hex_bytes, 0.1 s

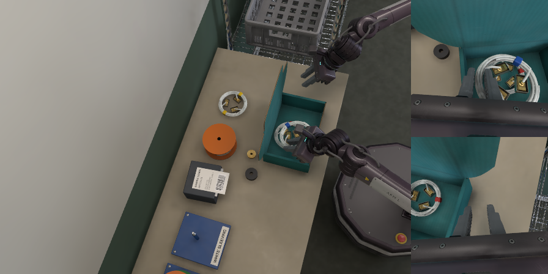R 176 1327 783, -57 82 -1, -2 0 100, 26. L 100 1320 534, -56 77 31, 50 1 87, 16. Base. Camera 1441, -12 91 40, 99 14 0

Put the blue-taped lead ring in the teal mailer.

800800800800800800C4781D8A98C279D7B6867EA5800800800
